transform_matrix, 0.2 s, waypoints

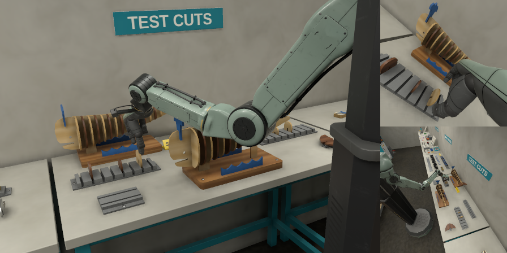R 505 557 899, 10 -3 -99, 90 43 7, 49, tips 20 10 149, 20 103 150, 8 52 89, -13 49 80. Base. Camera -574 341 1307, 95 2 -31, 1 -100 -5
matrix: -0.430 0.898 0.096 0.505 0.900 0.435 -0.034 0.557 -0.072 0.072 -0.995 0.899; gripper: 0.049; thumb: 0.020 0.010 0.149; index: 0.020 0.103 0.150; middle: 0.008 0.052 0.089; ring: -0.013 0.049 0.080
base: 0.000 0.000 0.000

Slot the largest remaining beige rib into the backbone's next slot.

matrix: -0.430 0.898 0.090 0.505 0.900 0.434 -0.029 0.557 -0.065 0.068 -0.996 0.869; gripper: 0.040; thumb: 0.020 0.017 0.149; index: 0.020 0.097 0.150; middle: 0.008 0.052 0.090
